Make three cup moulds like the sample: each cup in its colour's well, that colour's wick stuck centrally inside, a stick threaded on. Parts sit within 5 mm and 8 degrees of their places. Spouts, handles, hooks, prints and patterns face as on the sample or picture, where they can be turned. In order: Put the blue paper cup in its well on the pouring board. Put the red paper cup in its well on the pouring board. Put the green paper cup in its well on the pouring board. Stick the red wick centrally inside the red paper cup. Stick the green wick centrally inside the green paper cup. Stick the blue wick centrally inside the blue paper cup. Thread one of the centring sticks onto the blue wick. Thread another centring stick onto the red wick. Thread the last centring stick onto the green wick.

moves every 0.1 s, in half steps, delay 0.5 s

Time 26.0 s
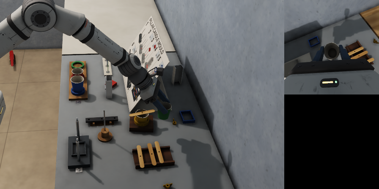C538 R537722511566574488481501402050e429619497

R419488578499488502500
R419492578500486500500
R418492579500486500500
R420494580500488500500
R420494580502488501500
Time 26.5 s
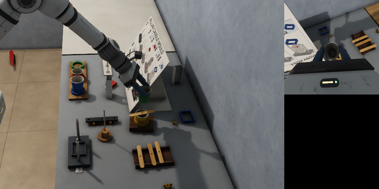C538 R517717529567574491485500401050e416609505

R420496580501486502500
R420496582499486502500
R422500582500486500500
R422504582500486500500
R424504581500486500500
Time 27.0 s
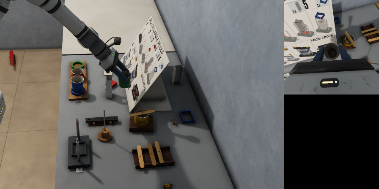C538 R496714550567574498496500400050e405603512

R424506583500488500500
R425510585500488500500
R425516585500486500500
R427522586499486502500
R431526587499486502500
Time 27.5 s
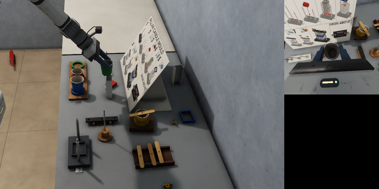C538 R475714570567574506508500400050e394601520

R435532588500486500500
R438540585502486501500
R440546583502488501500
R448552579502490501500
R456558571500492500500
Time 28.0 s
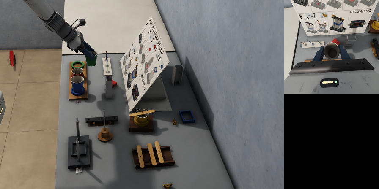C538 R456717592566574513520500402050e386604530

R467556553
R481546532
R491530516
R498514506
hold
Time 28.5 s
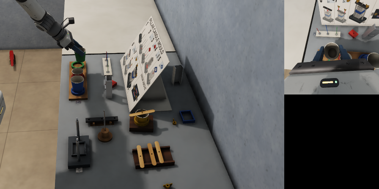C538 R440728613564574520530500405050e381614544

hold
hold
hold
R500506500
R501512498
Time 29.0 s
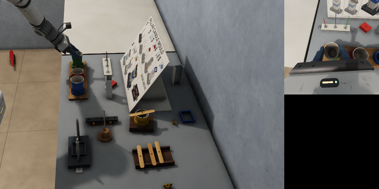C538 R435738621564574521532500405050e379622552

R500516500
R500514500
R500512500
R500512500500500500523
hold
hold
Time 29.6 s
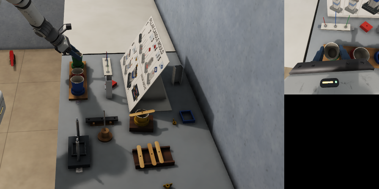C538 R435740621563574521532500405050e380623552

hold
hold
hold
hold
hold
